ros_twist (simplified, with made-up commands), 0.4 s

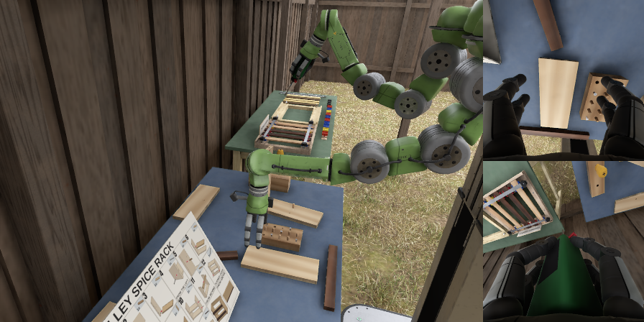R 591 -433 518, 44 -19 -88, 33 94 -4, 18, tips 19 -16 145, 18 18 145, -18 18 145, -18 -18 145. L 585 203 107, -1 2 -100, 10 -99 -2, 117, tips 18 66 146, 18 -66 147, -18 -66 147, -18 67 147. Base. Camera 377 1060 790, 27 -86 -43, -95 -31 3

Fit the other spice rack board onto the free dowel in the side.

right_twist: {linear: {x: -0.001, y: -0.002, z: 0.000}, angular: {x: 0.00, y: 0.00, z: 0.00}}
right_gripper: {position: 0.003}
right_thumb: {thumb_x: 0.000, thumb_y: 0.000, thumb_z: 0.000}
right_index: {index_x: 0.000, index_y: 0.000, index_z: 0.000}
right_middle: {middle_x: 0.000, middle_y: 0.000, middle_z: 0.000}
right_ring: {ring_x: 0.000, ring_y: 0.000, ring_z: 0.000}
left_twist: {linear: {x: -0.184, y: 0.028, z: -0.031}, angular: {x: -0.05, y: -0.01, z: -0.11}}
left_gripper: {position: 0.117}
left_thumb: {thumb_x: 0.000, thumb_y: 0.000, thumb_z: 0.000}
left_index: {index_x: 0.000, index_y: 0.000, index_z: 0.000}
left_middle: {middle_x: 0.000, middle_y: 0.000, middle_z: 0.000}
left_ring: {ring_x: 0.000, ring_y: 0.000, ring_z: 0.000}
cmd_vel: {linear: {x: 0.000, y: 0.000}, angular: {z: 0.000}}
